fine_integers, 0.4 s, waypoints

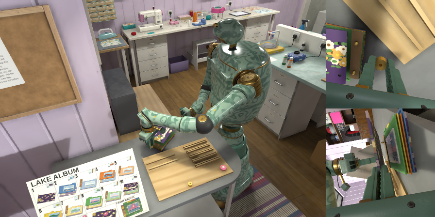R 423 87 70, 86 48 -15, -10 -13 -99, 3. L 583 238 72, -1 -1 -100, 68 74 -1, 19. Base. Camera 566 1094 936, -7 -81 -59, -99 13 -7
42341,8723,7001,-15808,8567,-8233,335,58256,23808,7186,-11389,-29184,174,1939,0,0,0

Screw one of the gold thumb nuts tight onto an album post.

42311,8760,7038,-15779,8543,-8239,42,58982,22491,6922,-10877,-29467,138,0,5,-8,4
